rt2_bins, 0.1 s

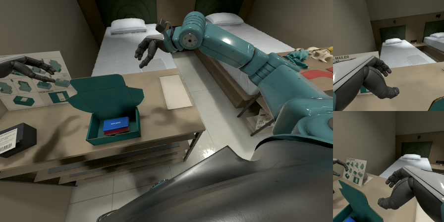R 562 -133 327, 14 70 -70, 99 -11 9, 46, tips 15 16 124, 21 78 126, 4 78 125. L 698 215 284, 8 -58 -81, -100 -1 -9, 47, tips 15 -16 124, 21 -77 125, 4 -78 125. Base. Head -27 53. Camera 131 -33 563, 53 -27 -80, -45 -89 0

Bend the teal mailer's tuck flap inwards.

0 128 128 128 128 128 128 132 128 128 128 128 128 128 128 128 128 128 128 128 128 128 128 131 128 128 128 128 128 128 128 128 128 127 131 127 128 128
